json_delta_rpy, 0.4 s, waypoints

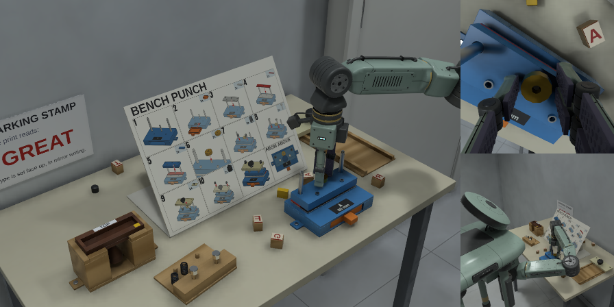R 657 7 884, 0 0 -100, 31 -95 0, 37. Base. Camera 171 993 1657, 50 -66 -55, -80 -60 -1

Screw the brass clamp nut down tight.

{"arm": {"position": {"x": 0.0, "y": 0.4, "z": 0.2}, "rotation": {"roll": 0.0, "pitch": 0.0, "yaw": 8.5}, "grip": 0.16}, "base": {"forward": 0.4, "left": 0.7, "turn_left": 0.0}}
